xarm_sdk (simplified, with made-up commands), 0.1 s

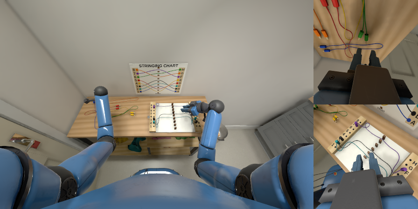R 528 -197 987, 44 56 -71, 79 -62 0, 21. L 555 417 919, -2 35 -94, -100 -7 0, 24. Base. Camera 105 0 1597, 60 -1 -80, -1 -100 0
right.set_servo_cartesian([527.8, -197.4, 986.6, -179.9, -45.0, 51.8])
right.set_gripper_position(186)
left.set_servo_cartesian([554.6, 417.4, 919.3, 180.0, 20.2, -85.9])
left.set_gripper_position(215)
base.move(0.0, 0.0, 0.0)

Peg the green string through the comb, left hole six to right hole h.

right.set_servo_cartesian([527.8, -197.8, 986.5, -179.9, -45.0, 51.8])
left.set_servo_cartesian([553.0, 423.9, 911.7, 179.7, 22.8, -85.0])
base.move(0.1, -0.1, 0.0)
